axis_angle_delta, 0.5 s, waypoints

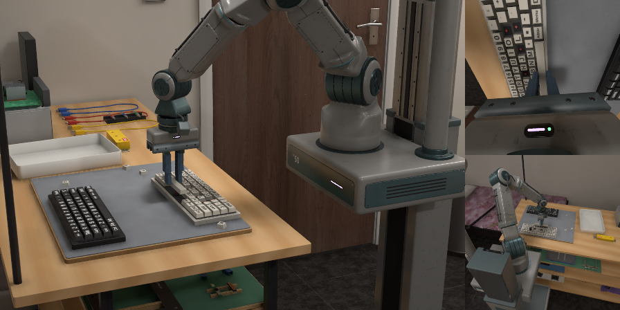R 492 -63 67, 1 -1 -100, 100 5 1, 15. Base. Camera 988 1479 646, -37 -88 -31, -92 39 0

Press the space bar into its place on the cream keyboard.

position: -0.2 0.2 -0.5; rotation: 0.38 0.23 -0.90 1.5; gripper: 0.0
base: 0.0 0.0 0.0
